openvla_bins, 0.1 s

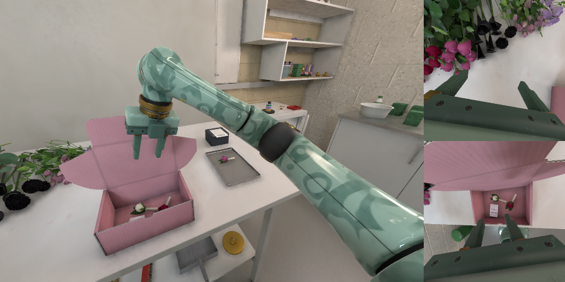R -170 32 408, -33 81 48, 81 -2 58, 44. L -618 149 315, -20 57 80, 91 -19 36, 110. Base. Head -24 27. Camera 1360, 0 -89 -45

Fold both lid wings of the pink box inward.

142 124 129 113 145 139 107 129 128 128 128 129 128 255 128 128 128 128 128
